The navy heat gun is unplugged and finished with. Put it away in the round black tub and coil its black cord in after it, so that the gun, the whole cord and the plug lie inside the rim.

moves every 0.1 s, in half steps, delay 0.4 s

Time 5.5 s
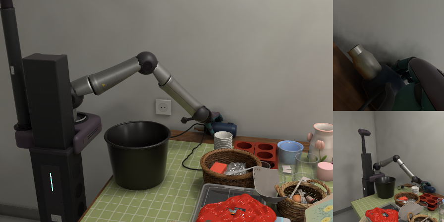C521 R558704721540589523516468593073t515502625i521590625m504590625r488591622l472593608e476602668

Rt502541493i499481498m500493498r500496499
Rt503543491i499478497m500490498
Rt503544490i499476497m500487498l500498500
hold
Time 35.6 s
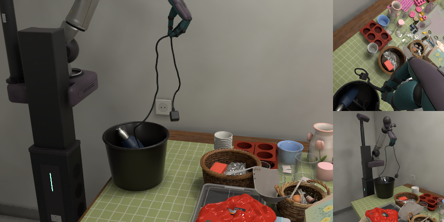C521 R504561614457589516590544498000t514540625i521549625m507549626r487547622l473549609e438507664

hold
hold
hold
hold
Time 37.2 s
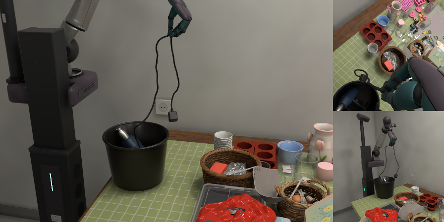C521 R504561614457589516590544498000t514540625i521549625m507549626r487547622l473549609e438507664

hold
hold
hold
hold
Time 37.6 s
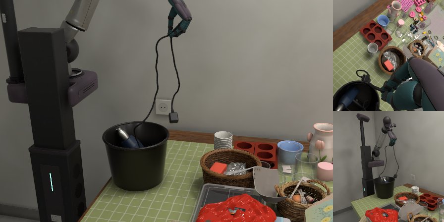C521 R504561614457589516590544498000t514540625i521549625m507549626r487547622l473549609e438507664

hold
hold
hold
hold
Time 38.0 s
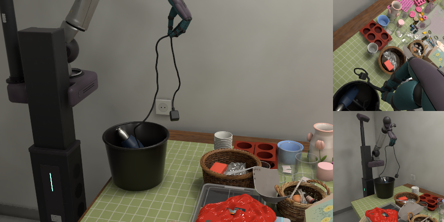C521 R504561614457589516590544498000t514540625i521549625m507549626r487547622l473549609e438507664

hold
hold
hold
hold
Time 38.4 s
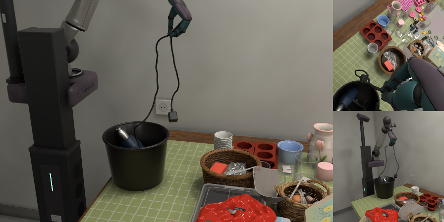C521 R504561614457589516590544498000t514540625i521549625m507549626r487547622l473549609e438507664

hold
hold
hold
hold
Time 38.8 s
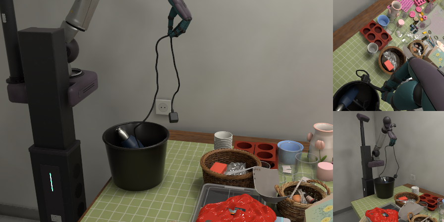C521 R504561614457589516590544498000t514540625i521549625m507549626r487547622l473549609e438507664

hold
hold
hold
hold
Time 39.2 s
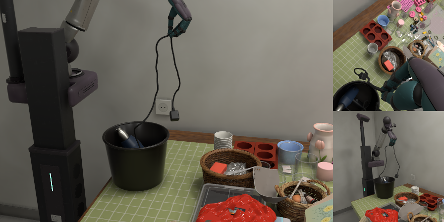C521 R504561614457589516590544498000t514540625i521549625m507549626r487547622l473549609e438507664

hold
hold
hold
hold
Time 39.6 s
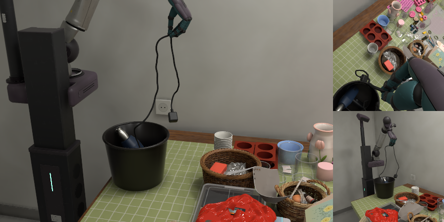C521 R504561614457589516590544498000t514540625i521549625m507549626r487547622l473549609e438507664

hold
hold
hold
hold
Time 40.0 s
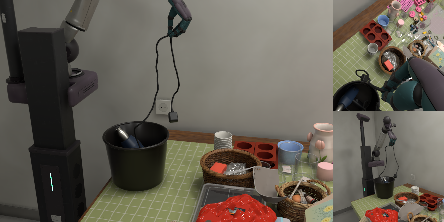C521 R504561614457589516590544498000t514540624i521549625m507549626r487547622l473549609e438507664

hold
hold
hold
hold
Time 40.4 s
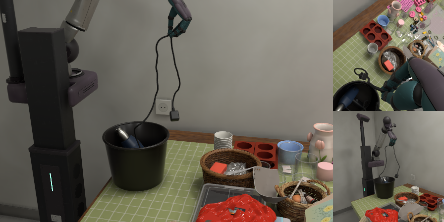C521 R504561614457589516590544498000t514540624i521549625m507549626r487547622l473549609e438507664

hold
hold
R483496501500504500500
R469496502500508500500
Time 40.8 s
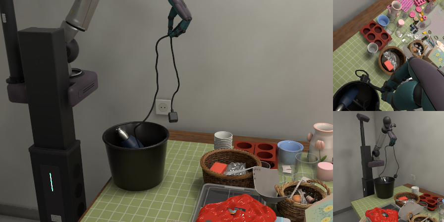C521 R504561614457589516590544498000t514540624i521549625m507549626r487547622l473549609e438507664

R453494501500512500500
R445492501500514500500
R436492502500516503500
R429494501500520503500
